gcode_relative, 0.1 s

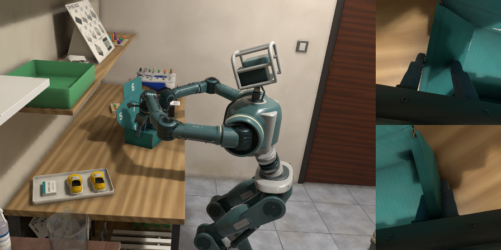R 579 -163 825, 35 -3 -94, -9 -100 0, 10. L 576 46 870, 23 -3 -97, -6 -100 2, 42. Base. Camera -77 1632 1630, 23 -90 -38, -96 -28 7

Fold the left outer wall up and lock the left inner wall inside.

T1 G91 G1 X0.0 Y0.0 Z0.0 A0.0 B0.0 C0.0 S7.5
T2 G91 G1 X3.3 Y1.9 Z-5.6 A0.2 B-1.6 C0.1 S34.5
